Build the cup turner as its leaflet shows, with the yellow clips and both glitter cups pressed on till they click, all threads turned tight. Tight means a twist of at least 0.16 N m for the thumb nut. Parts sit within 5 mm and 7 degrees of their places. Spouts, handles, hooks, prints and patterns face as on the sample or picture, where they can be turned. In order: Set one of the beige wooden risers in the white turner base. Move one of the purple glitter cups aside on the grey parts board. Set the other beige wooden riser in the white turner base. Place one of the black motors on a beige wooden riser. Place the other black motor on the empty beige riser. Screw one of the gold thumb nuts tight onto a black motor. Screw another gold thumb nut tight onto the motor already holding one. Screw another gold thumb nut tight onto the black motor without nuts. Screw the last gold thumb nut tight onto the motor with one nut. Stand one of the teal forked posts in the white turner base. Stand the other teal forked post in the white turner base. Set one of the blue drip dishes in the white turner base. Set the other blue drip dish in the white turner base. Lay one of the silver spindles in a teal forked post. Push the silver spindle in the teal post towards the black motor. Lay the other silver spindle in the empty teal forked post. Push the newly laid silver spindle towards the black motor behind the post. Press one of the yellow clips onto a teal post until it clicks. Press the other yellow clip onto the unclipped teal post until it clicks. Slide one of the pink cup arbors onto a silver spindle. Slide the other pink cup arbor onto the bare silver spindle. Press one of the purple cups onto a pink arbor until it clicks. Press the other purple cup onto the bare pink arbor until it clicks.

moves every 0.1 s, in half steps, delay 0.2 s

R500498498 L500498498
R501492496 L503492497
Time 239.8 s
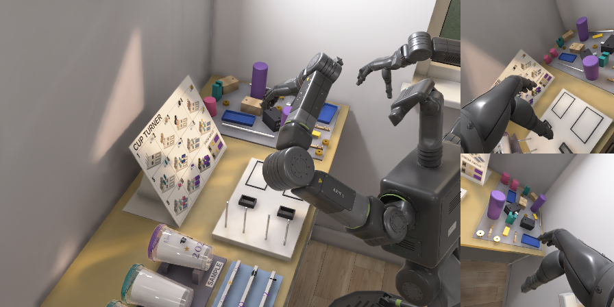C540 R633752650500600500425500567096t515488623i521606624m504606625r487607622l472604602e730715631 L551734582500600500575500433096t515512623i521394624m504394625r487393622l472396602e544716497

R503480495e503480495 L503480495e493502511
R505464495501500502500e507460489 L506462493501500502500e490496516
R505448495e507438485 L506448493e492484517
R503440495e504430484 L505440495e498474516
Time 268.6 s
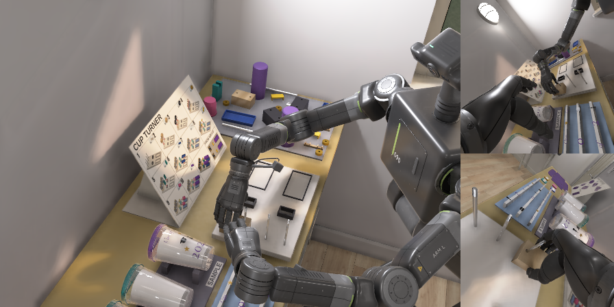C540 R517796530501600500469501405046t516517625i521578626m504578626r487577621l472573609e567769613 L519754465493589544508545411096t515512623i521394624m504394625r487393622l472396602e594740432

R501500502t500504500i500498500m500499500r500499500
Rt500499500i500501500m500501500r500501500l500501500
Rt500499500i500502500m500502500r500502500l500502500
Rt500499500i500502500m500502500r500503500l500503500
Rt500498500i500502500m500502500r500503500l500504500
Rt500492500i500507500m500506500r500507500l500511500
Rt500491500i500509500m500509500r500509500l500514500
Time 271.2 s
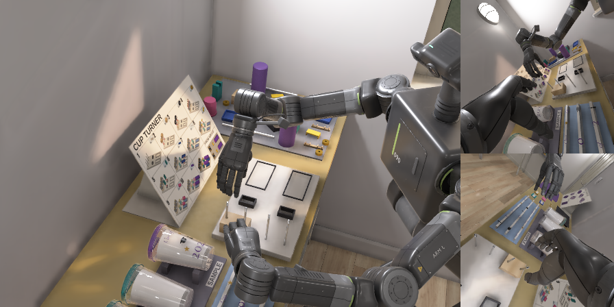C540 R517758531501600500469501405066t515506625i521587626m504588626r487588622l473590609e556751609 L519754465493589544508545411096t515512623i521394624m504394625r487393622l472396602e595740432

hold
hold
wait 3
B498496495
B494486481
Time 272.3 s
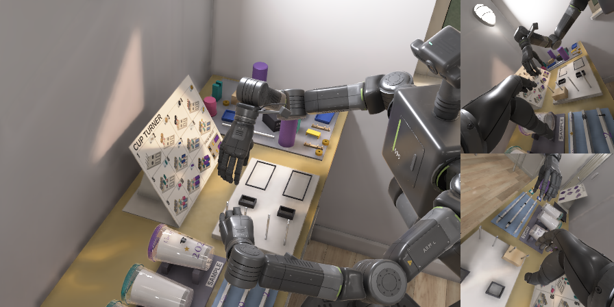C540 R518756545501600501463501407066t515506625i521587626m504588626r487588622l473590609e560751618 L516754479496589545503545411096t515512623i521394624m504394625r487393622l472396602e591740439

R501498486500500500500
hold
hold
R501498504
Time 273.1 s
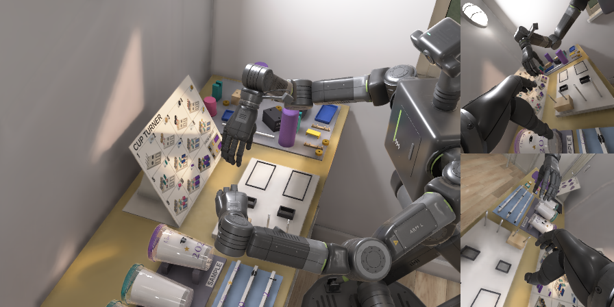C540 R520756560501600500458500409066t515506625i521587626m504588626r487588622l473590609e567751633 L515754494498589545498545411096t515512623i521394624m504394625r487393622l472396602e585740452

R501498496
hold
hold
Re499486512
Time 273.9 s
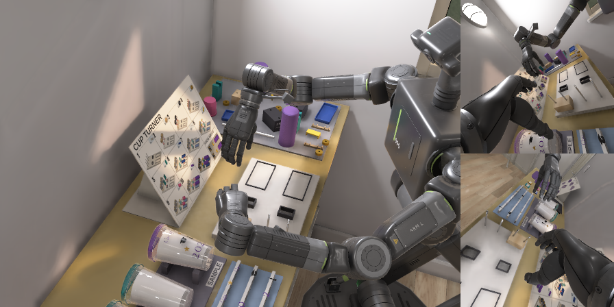C540 R520756559501600500458500409066t515506625i521587626m504588626r487588622l473590609e567748635 L515754494498589545498545411096t515512623i521394624m504394625r487393622l472396602e585740452

Re500462525
hold
hold
hold
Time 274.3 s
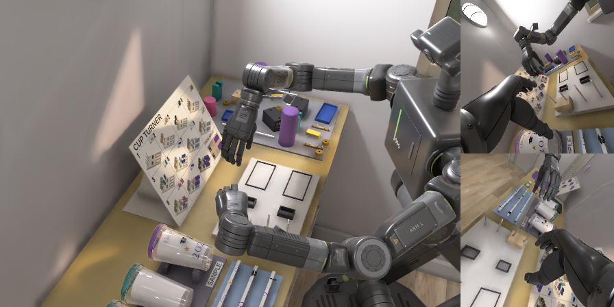C540 R520756560501600500458500409066t515506625i521587626m504588626r487588622l473590609e567739641 L515754494498589545498545411096t515512623i521394624m504394625r487393622l472396602e585740452

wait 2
Rt500499500i500501500
Rt499495500i500506500m500503500r500492499l500497501
Rt499489500i501510500m501509500r501468487l503478501
Rt500484499i502512500m502515500r502454463l506454486
Rt500486498i502512498m502515499r502463449l506452462
Ri501508498r502483459l503472452
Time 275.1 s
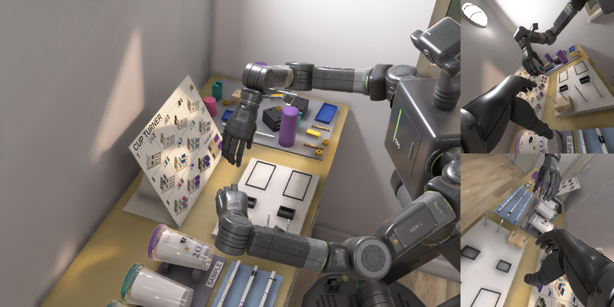C540 R520756559501600500458500409075t515501625i522593626m504591626r488577619l473584610e567739642 L515754494498589545498545411096t515512623i521394624m504394625r487393622l472396602e585740452

Rt500497499l500494465
hold
Rr500500498
Rl501500498
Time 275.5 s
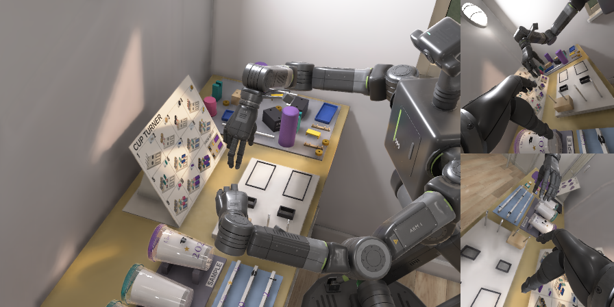C540 R520756559501600500458500409096t515488623i523602626m506606625r490540568l478537564e567739642 L515754494498589545498545411096t515512623i521394624m504394625r487393622l472396602e585740452

hold
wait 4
R504500517500508500500t500510502i501497500m500494501
R508500539502518500500i501492500m500488501
R512500564502530499500t500509501i501492499m500488500
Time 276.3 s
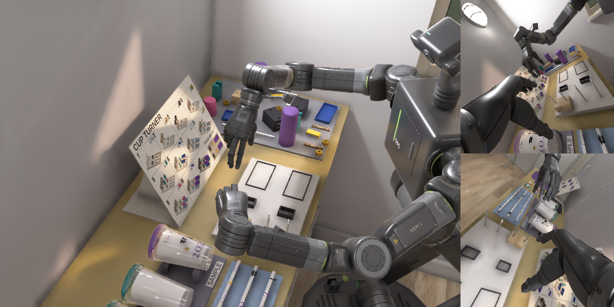C540 R520756559501600500458500409096t515488623i523602626m506606625r490540566l479539560e567739642 L515754494498589545498545411096t515512623i521394624m504394625r487393622l472396602e585740452

R514500581504536499500t500505500m500491499
R514502589504540499500t500503500i500501499
R514502591504542499500i499500500m501500500
R514500591504544499500t500507500i499495500m500497500r500501499l500501499
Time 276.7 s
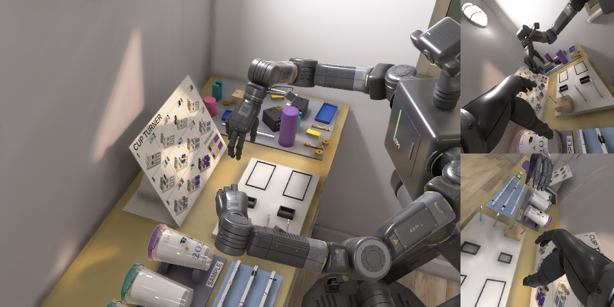C540 R522757570501600501443502418079t515498625i524592625m506593625r490540566l479539560e572739650 L515754494498589545498545411096t515512623i521394624m504394625r487393622l472396602e585740452

R514500591506544499500t500501500i500498500m500499501r500501500l500501500
R514502591506544499500t500505500i500498500m500496500r500500499e545482554
R514502591506542499500t500499500i500502500m500501500r500500501
R514500591504542499500i500501500
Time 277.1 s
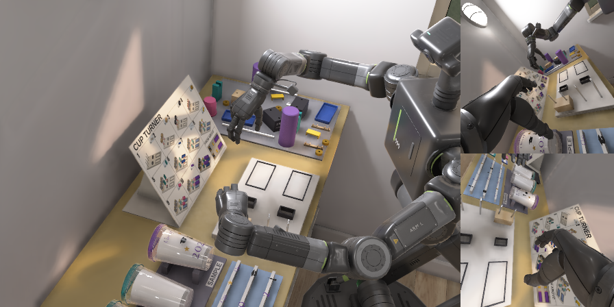C540 R524757587502600504422504437071t515503625i523590625m506591625r490540566l479539559e580738662 L515754494498589545498545411096t515512623i521394624m504394625r487393622l472396602e585740452

R514500589504542499500
R514502591504544499500
R514502591506544499500
R514502589506544499500
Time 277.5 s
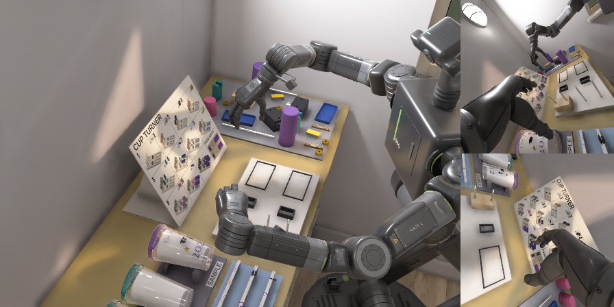C540 R526758605504600506408506461073t515503625i523591625m506591625r490540566l479540560e590735671 L515754494498589545498545411096t515512623i521394624m504394625r487393622l472396602e585740452

R514500589506542499500
R514500591504544499500
R514500591504542499500
R512500589504542499500
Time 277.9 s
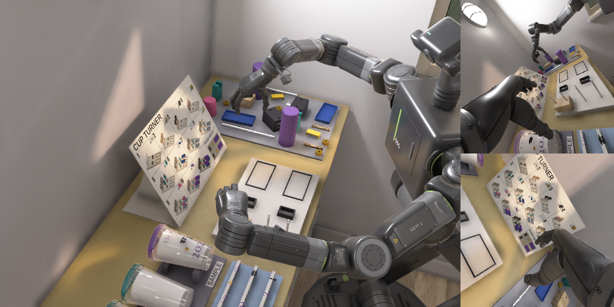C540 R529759622507599508401507490073t515503625i523591625m506591625r490540567l479540560e599733678 L515754494498589545498545411096t515512623i521394624m504394625r487393622l472396602e585740452

R512502589506542499500
R514502589506544499500
R514502589506544499500
R514500591506544499500
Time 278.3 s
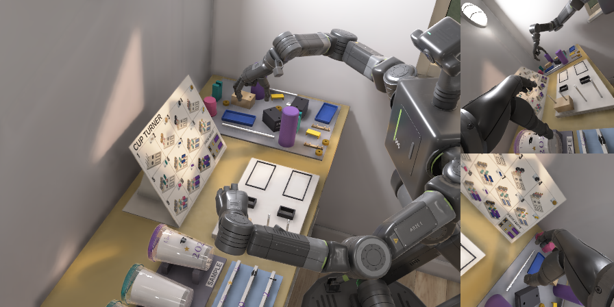C540 R531759640509599508402508518073t515503625i523591625m506591625r490540567l479540560e607730683 L515754494498589545498545411096t515512623i521394624m504394625r487393622l472396602e585740452

R514500591506544499500
R514500589504542499500
R514500589504542499500
R514500591506542499500
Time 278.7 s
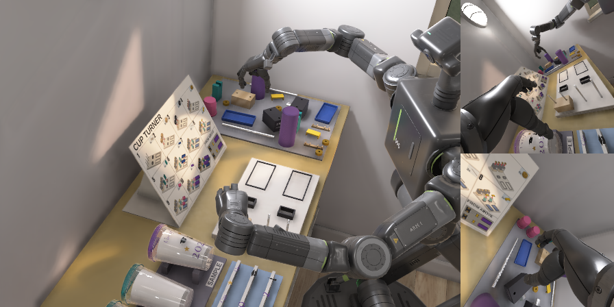C540 R533760658513599509411507546073t515503625i523591625m506591625r490540567l479540560e613728685 L515754494498589545498545411096t515512623i521394624m504394625r487393622l472396602e585740452

R514500589506544499500
R514500589506544499500
R512500589506544499500
R514500589506542499500
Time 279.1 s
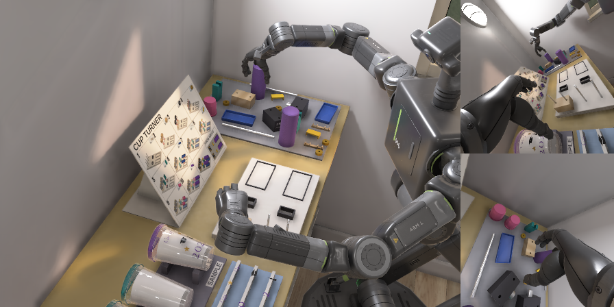C540 R535760675516598508428506569073t515503625i523591625m506591625r490540567l479540560e617726687 L515754495498589545498545411096t515512623i521394624m504394625r487393622l472396602e585740452

R514500589506542499500
R514500589506542499500
R514500589506544499500e488498497
R514500589506544499500
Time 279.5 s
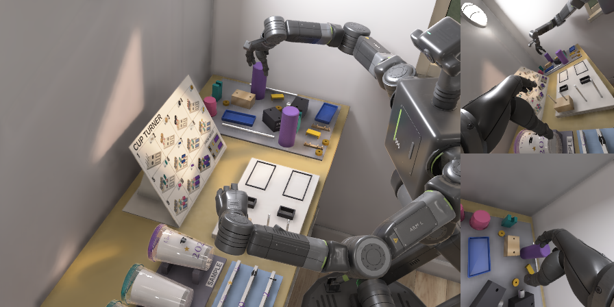C540 R538761693518598506450504587073t515503625i523591625m506591625r490540567l479540560e618726687 L515754495498589545498545411096t515512623i521394624m504394625r487393622l472396602e585740452

R513500585506540499500
R511514566504532499500
R507526541502520500500
R506522520502510500500
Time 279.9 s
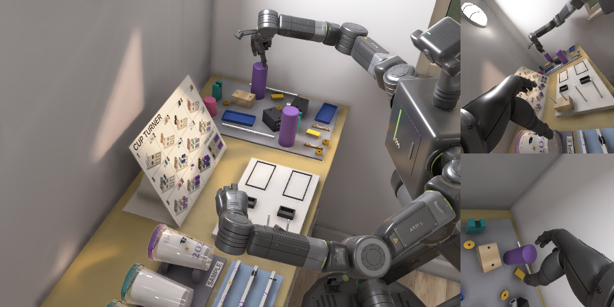C540 R540762710520598504477501597073t515503625i523591625m506591625r490540567l479540560e615726686 L515754495498589545498545411096t515512623i521394624m504394625r487393622l472396602e585740452

R503510505
hold
hold
hold
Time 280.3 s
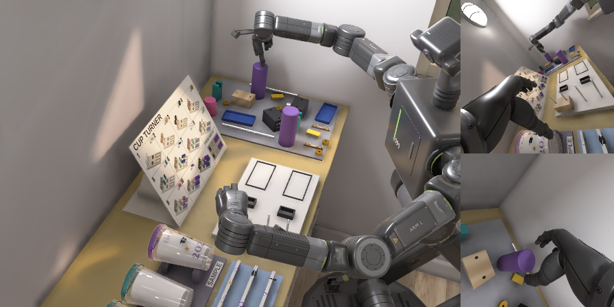C540 R541766716521598502486500599073t515503625i523591625m506591625r490540567l479540560e613728686 L515754495498589545498545411096t515512623i521394624m504394625r487393622l472396602e585740452

hold
hold
R501494496
hold
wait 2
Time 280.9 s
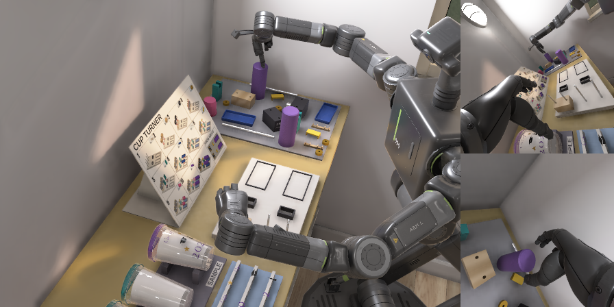C540 R541766715521598503486500599073t515503625i523591625m506591625r490540567l479540560e613728686 L515754495498589545498545411096t515512623i521394624m504394625r487393622l472396602e585740452

R504512499
R506530499
R506546499
R504552499
R502550499
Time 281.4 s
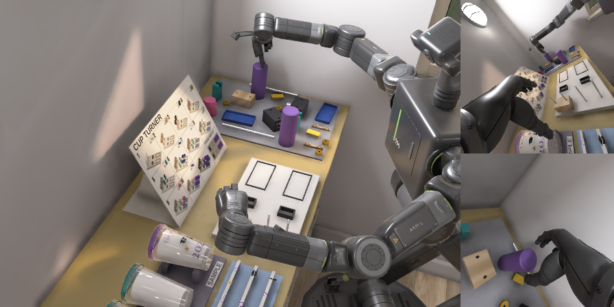C540 R541768715521598503486500599073t515503625i523591625m506591625r490540567l479540560e614728686 L515754495498589545498545411096t515512623i521394624m504394625r487393622l472396602e585740452

R502542499
R502524499
hold
hold
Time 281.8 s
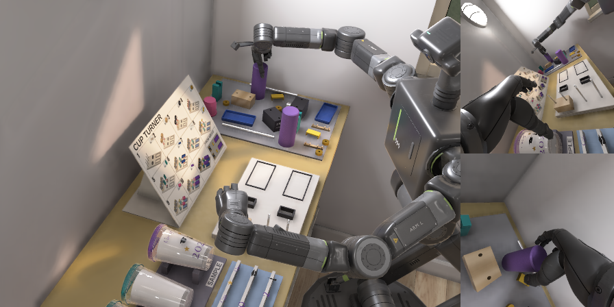C540 R541778715521598503486500599073t515503625i523591625m506591625r490540567l479540560e614729686 L515754495498589545498545411096t515512623i521394624m504394625r487393622l472396602e585740452

Rt500502500i500497500m500497500
Rt500507500i500492500m500491500
Rt500511500i500488500m500488500
Rt500511500i500488500m500488500
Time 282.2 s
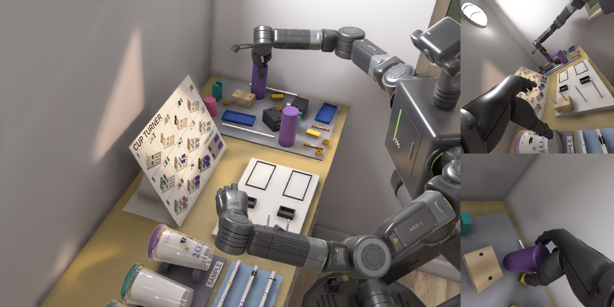C540 R541779715521598503486500599071t515503625i523590625m506590625r490540567l479540560e615730686 L515754495498589545498545411096t515512623i521394624m504394625r487393622l472396602e585740452

Rt500510500i500488500m500488500
Rt500499500i501500500m500498500
Rt501516498i499494499m500495498r500500498l500500499
Rt502533493i499487497m500488496r500500497l500500497
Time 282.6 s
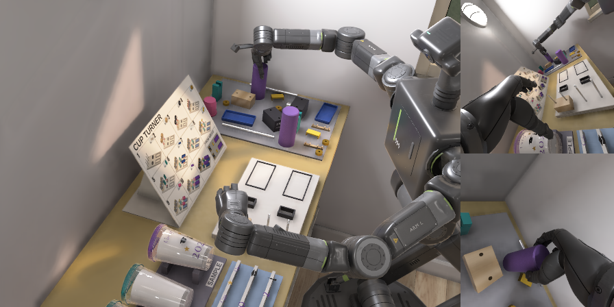C540 R541779716521598503486500599053t515510625i524578626m506578626r490540567l479540560e615730686 L515754495498589545498545411096t515512623i521394624m504394625r487393622l472396602e585740452

Rt503544487i498480496m499481494l501500497
Rt503541488r500500497
Rt504543487i497476495m499477493r500500497l501501498
Rl500500498
Ri498476495r500500497l500500498
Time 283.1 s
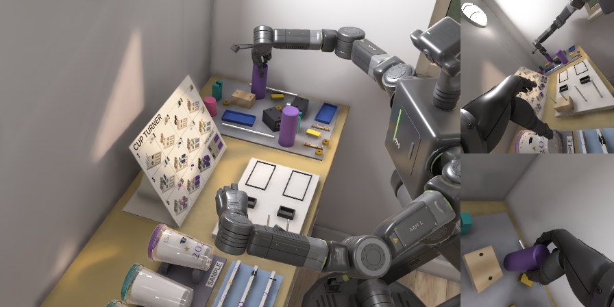C540 R541779716521598503486500599050t515514624i524579625m506579625r490540563l479540557e615730686 L515754495498589545498545411096t515512623i521394624m504394625r487393622l472396602e585740452

Rt504543486r500500497l500500498
R496488501500498500500
R487472505500494500500r500501497l500501498
R465464519500484500500
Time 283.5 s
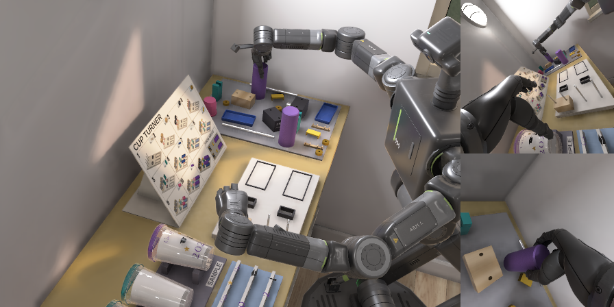C540 R541779716521598503486500599050t515513625i524578625m505578625r490540560l479540554e615730686 L515754495498589545498545411096t515512623i521394624m504394625r487393622l472396602e585740452

R434468536500472500500
R412476552500464500500r499501499l500501498
R401480557502460500500
R413490550501466502500
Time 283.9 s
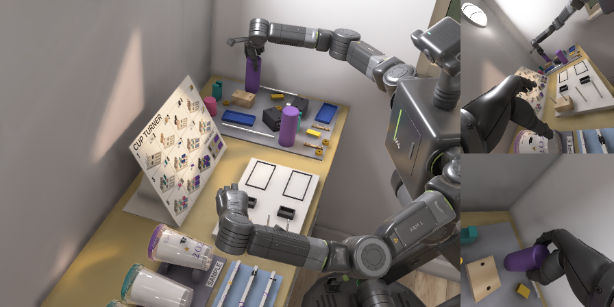C540 R532774720520598505474501597050t515513624i524578625m506578625r490541557l478541552e610731684 L515754494498589545498545411096t515512623i521394624m504394625r487393622l472396602e585740452

R439508533501474502500r500501499
R469516518501486502500
R490510508
hold
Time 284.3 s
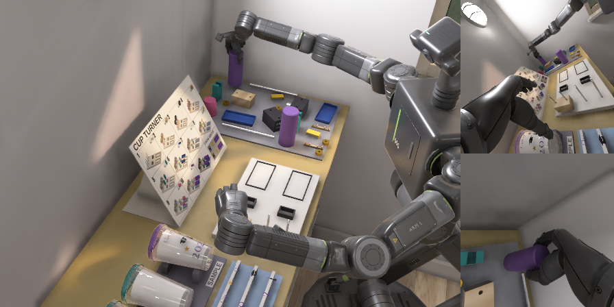C540 R517774729519598508455501589050t515513624i524578625m506578625r490542556l478542551e595732676 L515754495498589545498545411096t515512623i521394624m504394625r487393622l472396602e585740452

R502498499
hold
hold
R503500497
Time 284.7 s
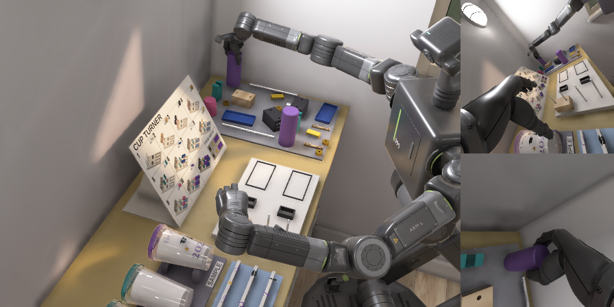C540 R517776730518598509454500589050t515513624i524578625m506578625r490542556l478542551e593732675 L515754495498589545498545411096t515512623i521394624m504394625r487393622l472396602e585740452

R503504497
R503506497
R503506497500500502500
R501508496
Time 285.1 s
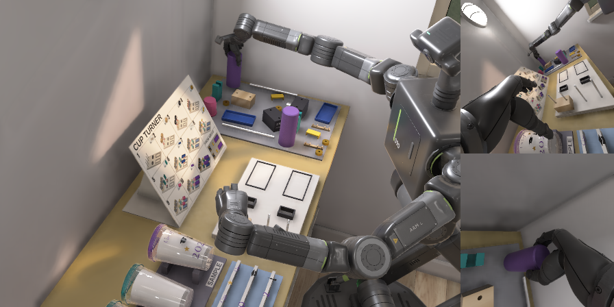C540 R517777730518598509454500589050t515513624i524578625m506578625r490542556l478542551e594733675 L515754495498589545498545411096t515512623i521394624m504394625r487393622l472396602e585740452

R503508497
R503508497
R502508499
R502508499
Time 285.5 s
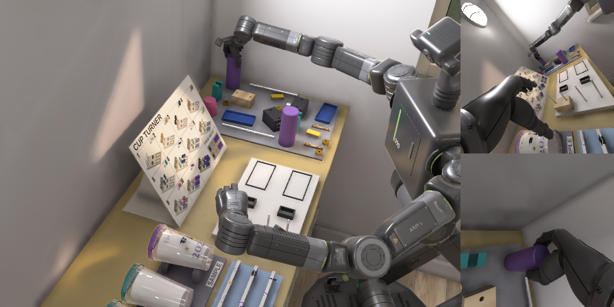C540 R516779729518598509454500589050t515513624i524578625m506578625r490542556l478542551e594734675 L515754495498589545498545411096t515512623i521394624m504394625r487393622l472396602e585740452

R502508499
R503496497
hold
hold
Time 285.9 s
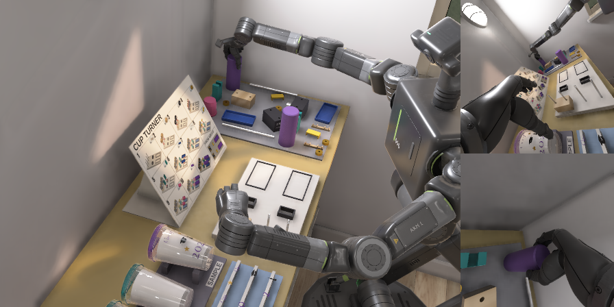C540 R517780730517598509454500589050t515513624i524578625m506578625r490542556l478542551e594734675 L515754494498589545498545411096t515512623i521394624m504394625r487393622l472396602e585740452

hold
R502496499
hold
Rt501523496i498488498m500489497
Rt499500500i500499500m500499500
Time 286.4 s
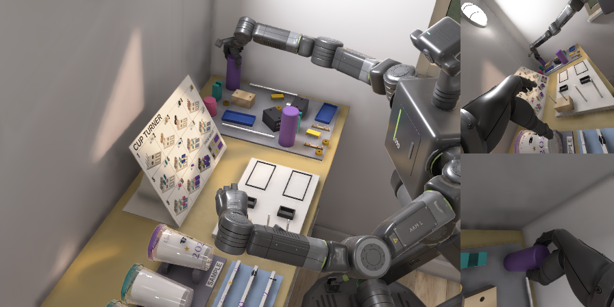C540 R517780730518598509454500589050t515513624i524578625m506578625r490542556l478542551e594734675 L515754495498589545498545411096t515512623i521394624m504394625r487393622l472396602e585740452

Rt500499500i500501500m500501500
Rt500499500i500502500m500502500
Rt501500500i500503500m500502500
Rt501499500i500503500m500503500
Rt500493499i500508500m500508500r500500503l500499503
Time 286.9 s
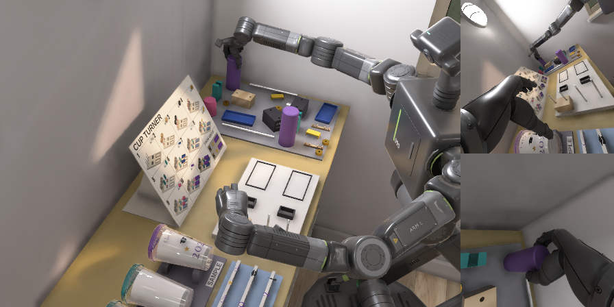C540 R516780730518598509454500589055t515510624i524580625m506580625r490542556l478542551e594734675 L515754495498589545498545411096t515512623i521394624m504394625r487393622l472396602e585740452

Rt500490500i500512500m500512500r500499504
Rt500493500i500509500m501509500r500497504l501498506
Ri500503500m501504500r500499505l500499504
Rl500500503
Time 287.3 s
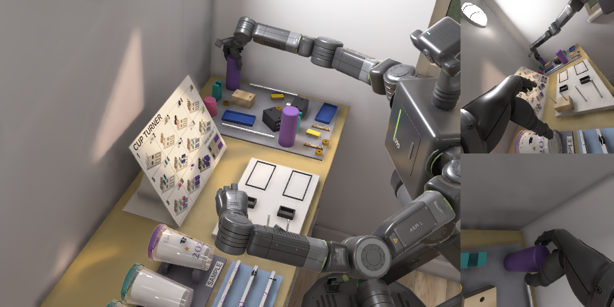C540 R516780730518598509454500589073t515502624i524590626m506590625r490542559l478541553e594734675 L515754495498589545498545411096t515512623i521394624m504394625r487393622l472396602e585740452

Rt500501500r500500504l500500502
R502488499r500500502
R501476496r500500502
R499458496r500500502l501500501
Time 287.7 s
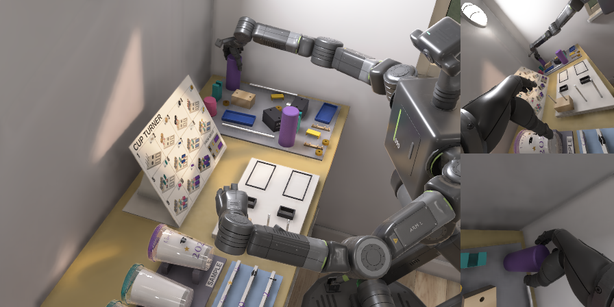C540 R516780730518598509454500589075t515502624i524591625m507592625r490540564l478540558e594734675 L515754495498589545498545411096t515512623i521394624m504394625r487393622l472396602e585740452

R497446495
R497438495
R497440495l500499501
R499442496
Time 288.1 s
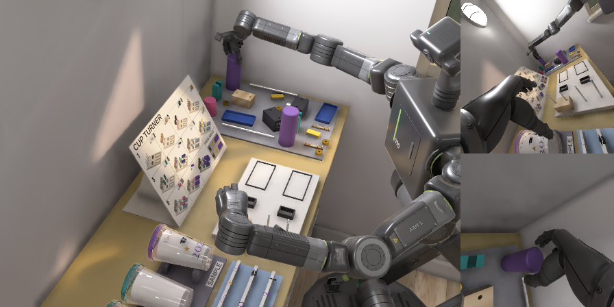C540 R516772729517598509454500589074t515502624i524591625m507592625r490540566l479540559e593732675 L515754495498589545498545411096t515512623i521394624m504394625r487393622l472396602e585740452

R500448498
R502462499
R502480499
hold
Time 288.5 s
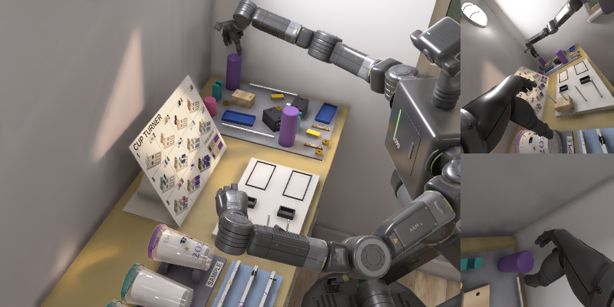C540 R515762729517598509454500589074t515502624i524591625m507592625r490540566l479539560e591728674 L515754495498589545498545411096t515512623i521394624m504394625r487393622l472396602e585740452

R503496497
hold
hold
hold
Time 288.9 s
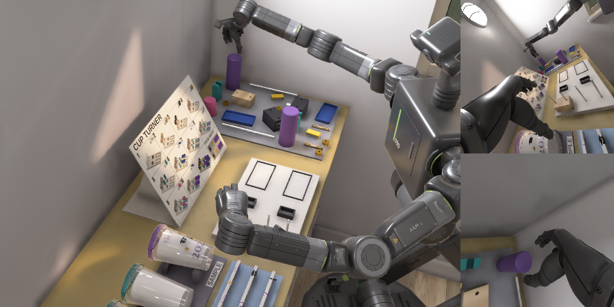C540 R515761729518598509454500589074t515502624i524591625m507592625r490540566l479539560e591727674 L515754495498589545498545411096t515512623i521394624m504394625r487393622l472396602e585740452

hold
Ri500501500
Rt500497500i499505500m499502500r500499505l501500501
Rt500492500i498510500m499507500r499501525l501498514
Rt500488499i498511499m498512500r497527550l499510538
Rt500489499i498507500m498512500r497556550l494542547
Ri499505499r499558530l492562530
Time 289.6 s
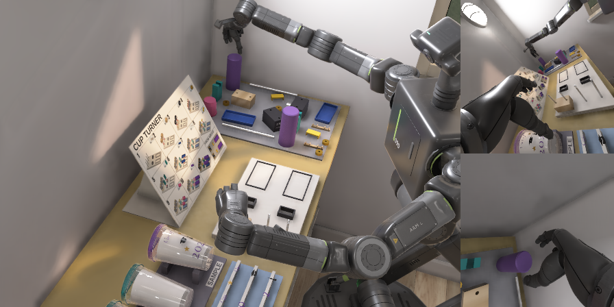C540 R515761729518598509454500589081t515499624i523597626m506594625r490538574l479538563e591727674 L515754495498589545498545411096t515512623i521394624m504394625r487393622l472396602e585740452

Rr500539507l494552507
Rr500518498l499526495
Rr500511498l500511495
R502484499t500510501i500494501m500494500r500496499l500495502
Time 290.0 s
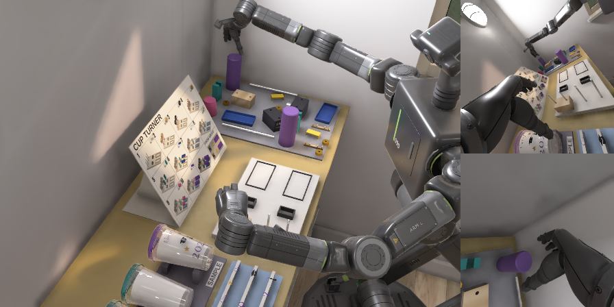C540 R515761729518598509454500589096t515488623i521605624m504606625r488596623l472593608e591727674 L515754495498589545498545411096t515512623i521394624m504394625r487393622l472396602e585740452

R503462497500502500500t500515501i500489501m500489500r500489500
R507454487501510502500t500515501i500488501m500488500l500490504
R515466471501524506500t500505500i500488500m500488500r500490500
R520490459500536508500t500505500i500495500m500495500r500496500
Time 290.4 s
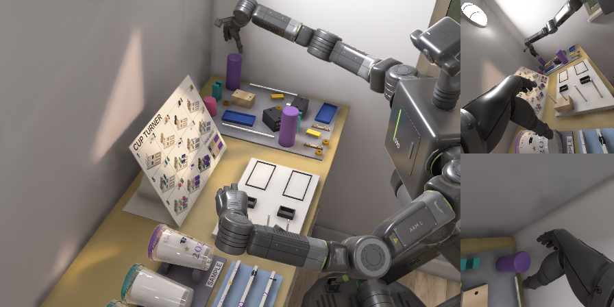C540 R515759729518598509454500589088t515496624i521599625m504600625r488598622l473593608e590726673 L515754495498589545498545411096t515512623i521394624m504394625r487393622l472396602e585740452

R523512454500542510500i500496500m500495500r500496500
R521524454500542510500t500506500m500499500
R521530454500542510500t500515500i500494500m500496500
R521530454498542510500t500503500i500499500m500499500e503512503
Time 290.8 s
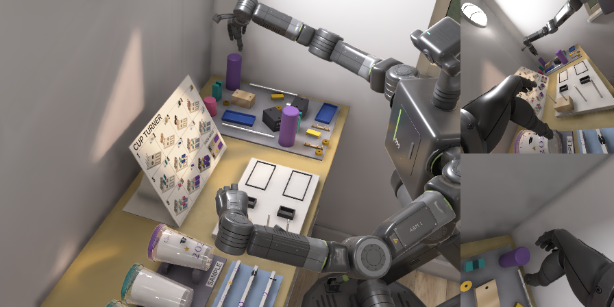C540 R518756723514599506472498596070t515505624i521589626m504590625r488589622l473586610e592727675 L515754494498589545498545411096t515512623i521394624m504394625r487393622l472396602e585740452

R523530452498542508500t500497500m500499500e504514501
R523530452498542508500
R521530454500542510500
R521536454500542510500
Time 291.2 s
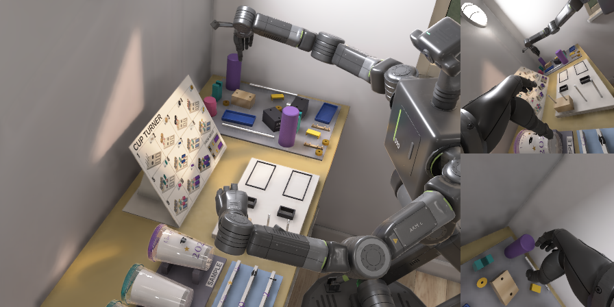C540 R521762714509600503500497600061t515511624i521587626m504588625r488588622l473586610e594731676 L515754495498589545498545411096t515512623i521394624m504394625r487393622l472396602e585740452

R521546454500542510500
R520566459498536508500
R513586468499528506500
R509592479499518504500
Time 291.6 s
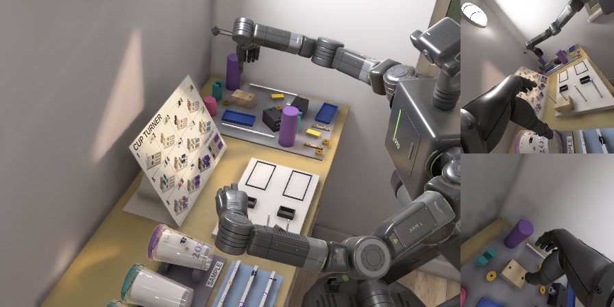C540 R525770705503600501528498596066t515507624i521587626m504588625r488588622l473586610e595735675 L515754495498589545498545411096t515512623i521394624m504394625r487393622l472396602e585740452

R505578489
R505552495
R503524497
hold
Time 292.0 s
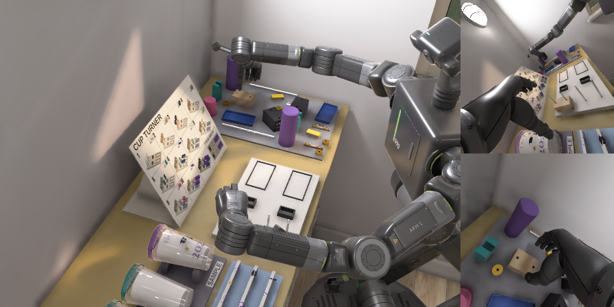C540 R526786701500600500541500591066t515507624i521587626m504588625r488588622l473586610e595742674 L515754495498589545498545411096t515512623i521394624m504394625r487393622l472396602e585740452

hold
hold
R502506500
R502518500
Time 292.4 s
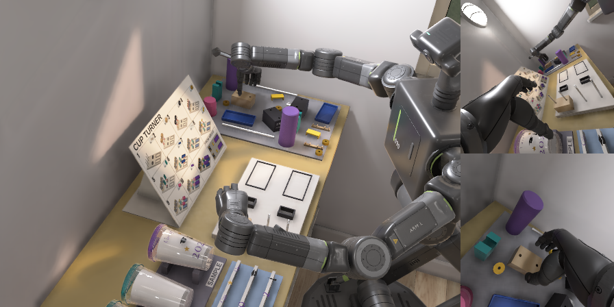C540 R527789701500600500541500591066t515507624i521587626m504588625r488588622l473586610e595744674 L515754494498589545498545411096t515512623i521394624m504394625r487393622l472396602e585740452

R502532500499500498500
R502538499
R502536499e497508493
R502528499
